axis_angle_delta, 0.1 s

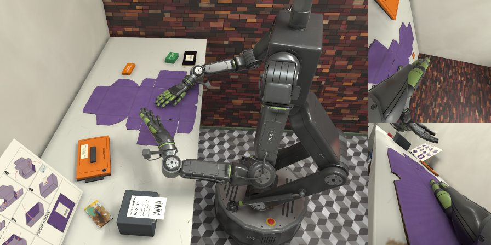R 500 27 745, 20 43 -88, 40 79 47, 29, tips 54 104 74, 26 144 97, 4 153 102, -17 145 97, -40 123 86. L 420 323 1017, 0 -75 67, -86 34 38, 30, tips 55 -104 75, 27 -143 97, 5 -153 102, -17 -145 98, -40 -123 85. Base. Camera 54 1082 1711, 26 -69 -68, -94 -33 -2

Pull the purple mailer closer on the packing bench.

right position: -3.5 -0.8 -0.6; rotation: 0.73 -0.66 0.17 0.6; gripper: 2.9; thumb: 0.2 -0.1 0.0; index: 0.0 0.0 0.0; middle: 0.0 0.0 0.0; ring: 0.0 0.0 0.0; little: 0.0 0.0 0.0
left position: 0.0 0.0 0.0; gripper: 3.0; thumb: 0.0 0.0 0.0; index: 0.0 0.0 0.0; middle: 0.0 0.0 0.0; ring: 0.0 0.0 0.0
base: 0.0 0.0 0.0
